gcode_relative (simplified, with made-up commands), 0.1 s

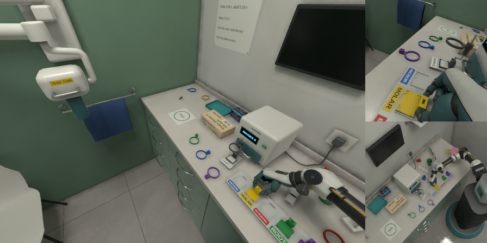R 367 -344 44, -13 36 -93, 87 48 6, 11, tips 15 28 125, 15 65 126, 6 44 74, -10 40 66, -21 39 59. Base. Camera 75 -8 669, 77 -2 -64, -3 -100 0

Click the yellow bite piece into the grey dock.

G91 G1 X0.0 Y0.0 Z0.0 A0.0 B0.0 C0.0 S0.0
M100 (thumb) -0.1 4.4 -1.1
M100 (index) 1.1 -3.6 -1.0
M100 (middle) 0.0 0.0 -1.0
M100 (ring) 0.0 -1.0 -1.0
M100 (little) 1.0 0.0 -2.0
